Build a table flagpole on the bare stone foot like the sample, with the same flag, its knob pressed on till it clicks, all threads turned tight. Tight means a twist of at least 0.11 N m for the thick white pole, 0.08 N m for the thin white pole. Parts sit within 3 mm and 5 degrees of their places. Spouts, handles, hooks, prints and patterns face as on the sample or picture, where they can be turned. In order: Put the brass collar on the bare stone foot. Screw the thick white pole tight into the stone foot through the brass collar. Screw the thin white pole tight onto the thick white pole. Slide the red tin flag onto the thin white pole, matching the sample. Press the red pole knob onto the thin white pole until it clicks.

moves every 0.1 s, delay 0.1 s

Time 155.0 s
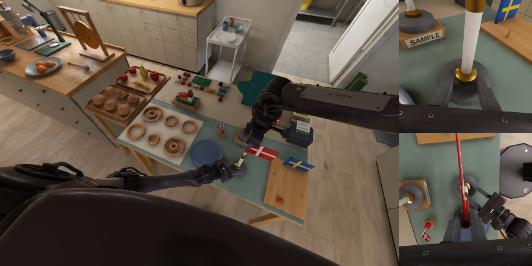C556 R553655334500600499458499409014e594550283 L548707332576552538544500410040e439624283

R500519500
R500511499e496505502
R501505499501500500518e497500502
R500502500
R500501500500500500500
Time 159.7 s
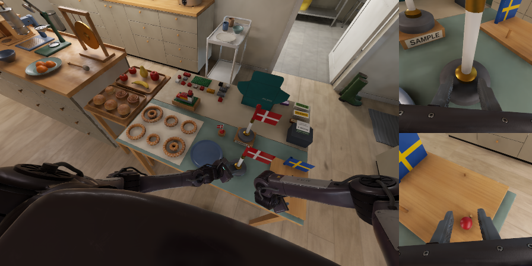C556 R602706291569571514520500402040e596594267 L548707332576552538544500410040e440624283

R500516501e497511493
R500512499
R500506499
R500503500
R500501500
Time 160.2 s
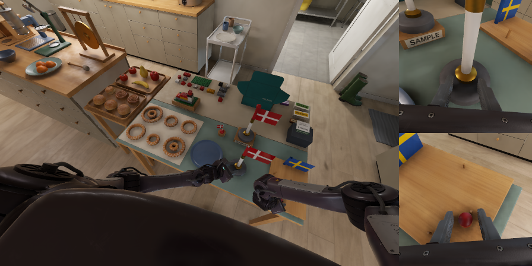C556 R602711291569571514520500402040e595598265 L548707332576552538544500410040e440624283

hold
R500499500500500500460
hold
hold
hold
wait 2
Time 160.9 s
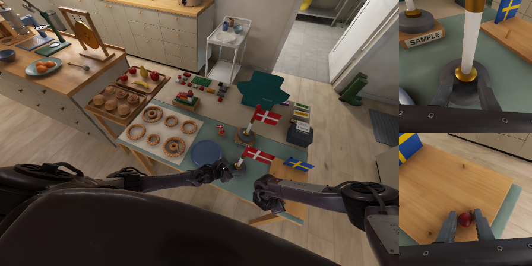C556 R602710291569571514520500402023e595598265 L548707332576552538544500410040e440624283

hold
hold
R499497500
R499492500500499500500
R500483501500497501500
R500474501499495502500
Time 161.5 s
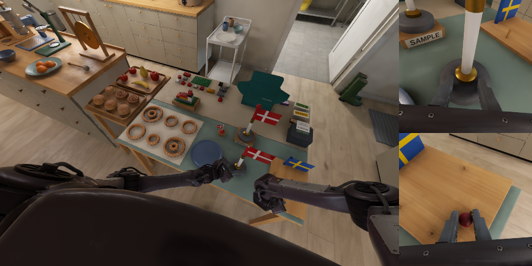C556 R602706291569571516522500402023e598595265 L548707332576552538544500410040e440624283

R500464501498492502500
R499456501498489502500
R499451502498486502500e532464486
R498449503499484503500e532460479
R495450505499484503500e530463474
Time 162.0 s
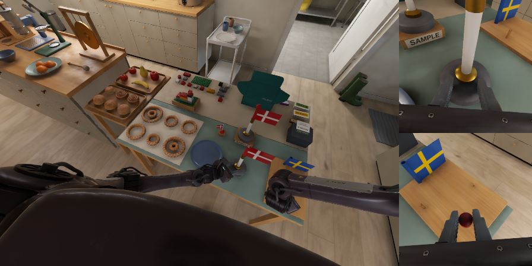C556 R600679292558576530546499411023e614577259 L548707332576552538544500410040e440624283

R492453508499484502500e523465477
R485459515499483501500e512470488
R477465522500483501500e505474499
R471471529500484501500
R465475533500483500500
